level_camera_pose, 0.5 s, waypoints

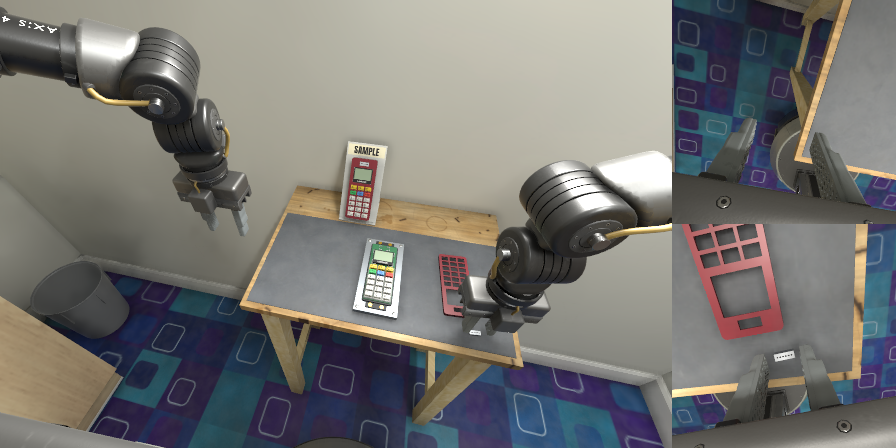R 252 514 231, 0 100 0, 99 0 -12, 30. L -207 430 393, 0 100 0, 97 0 -22, 52. Base. Camera 541, 0 73 68, 100 0 0
R563629308500600500599500488030 L448608348500600500597500478052 B500500500

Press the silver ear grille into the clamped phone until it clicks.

R563631308
